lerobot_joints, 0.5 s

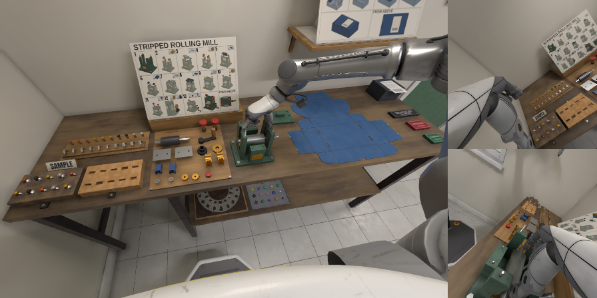R joints 83 67 -93 106 129 -46 -54, 572 -206 114, -9 1 -100, 0 100 1, 57, tips 10 1 134, 16 101 136, 7 47 80, -11 43 71. L joints -2 90 48 122 95 -97 32, 435 516 445, 0 0 -100, -100 0 0, 104, tips 9 10 133, 25 -112 135, 6 -113 135, -11 -113 131. Torso joints 718. Base. Head -9 51. Camera 130 -11 602, 61 -10 -78, -16 -99 0
{"right_j1.pos": 83.2, "right_j2.pos": 67.4, "right_j3.pos": -92.6, "right_j4.pos": 105.7, "right_j5.pos": 129.2, "right_j6.pos": -45.9, "right_j7.pos": -54.2, "right_grip.pos": 55, "right_thumb_x.pos": 10.5, "right_thumb_y.pos": 1.0, "right_thumb_z.pos": 134.0, "right_index_x.pos": 16.3, "right_index_y.pos": 100.5, "right_index_z.pos": 135.5, "right_middle_x.pos": 6.7, "right_middle_y.pos": 47.1, "right_middle_z.pos": 80.2, "right_ring_x.pos": -10.8, "right_ring_y.pos": 43.3, "right_ring_z.pos": 70.9, "left_j1.pos": -2.3, "left_j2.pos": 89.5, "left_j3.pos": 47.8, "left_j4.pos": 122.4, "left_j5.pos": 94.7, "left_j6.pos": -97.2, "left_j7.pos": 31.9, "left_grip.pos": 100, "left_thumb_x.pos": 8.8, "left_thumb_y.pos": 9.9, "left_thumb_z.pos": 133.1, "left_index_x.pos": 24.9, "left_index_y.pos": -112.5, "left_index_z.pos": 134.8, "left_middle_x.pos": 6.5, "left_middle_y.pos": -112.5, "left_middle_z.pos": 135.3, "left_ring_x.pos": -11.4, "left_ring_y.pos": -113.3, "left_ring_z.pos": 131.3, "t1.pos": 718.0, "forward.pos": 0.0, "left.pos": 0.0, "turn_left.pos": 0.0, "pan.pos": -9.0, "tilt.pos": 51.4}

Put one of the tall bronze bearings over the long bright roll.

{"right_j1.pos": 87.6, "right_j2.pos": 70.2, "right_j3.pos": -89.9, "right_j4.pos": 106.9, "right_j5.pos": 131.8, "right_j6.pos": -51.1, "right_j7.pos": -51.4, "right_grip.pos": 54, "right_thumb_x.pos": 10.4, "right_thumb_y.pos": 1.6, "right_thumb_z.pos": 133.8, "right_index_x.pos": 16.2, "right_index_y.pos": 100.2, "right_index_z.pos": 135.6, "right_middle_x.pos": 6.8, "right_middle_y.pos": 47.1, "right_middle_z.pos": 80.3, "right_ring_x.pos": -10.8, "right_ring_y.pos": 43.6, "right_ring_z.pos": 70.9, "left_j1.pos": -2.3, "left_j2.pos": 89.6, "left_j3.pos": 47.8, "left_j4.pos": 122.4, "left_j5.pos": 94.7, "left_j6.pos": -97.2, "left_j7.pos": 31.9, "left_grip.pos": 100, "left_thumb_x.pos": 8.8, "left_thumb_y.pos": 9.9, "left_thumb_z.pos": 133.1, "left_index_x.pos": 24.9, "left_index_y.pos": -112.5, "left_index_z.pos": 134.8, "left_middle_x.pos": 6.5, "left_middle_y.pos": -112.5, "left_middle_z.pos": 135.3, "left_ring_x.pos": -11.4, "left_ring_y.pos": -113.3, "left_ring_z.pos": 131.3, "t1.pos": 718.0, "forward.pos": -0.2, "left.pos": -0.1, "turn_left.pos": 0.0, "pan.pos": -9.0, "tilt.pos": 51.4}
